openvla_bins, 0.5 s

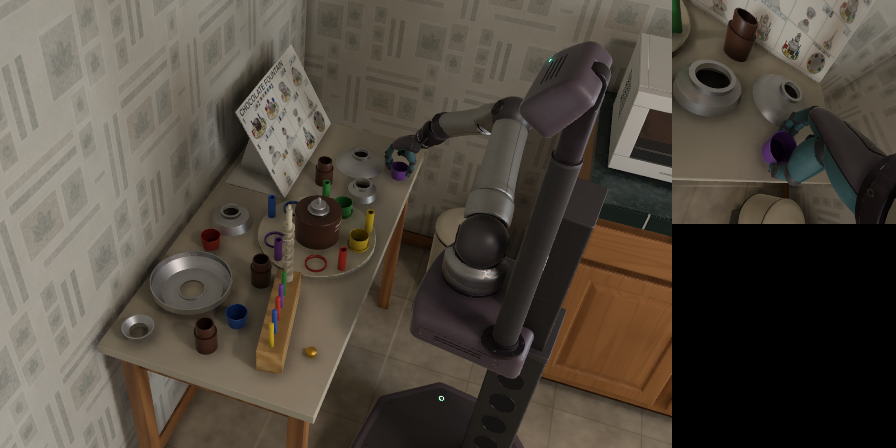R 196 -171 2246, -7 74 67, -79 -45 42, 45, tips 15 16 124, 24 76 125, 6 76 125, -10 40 62, -21 40 56. Base. Camera 1398, 7 -74 -67

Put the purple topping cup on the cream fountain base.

125 118 114 128 128 128 79 128 128 128 128 128 128 128 128 128 127 129 125 128 128 125 128 128 128
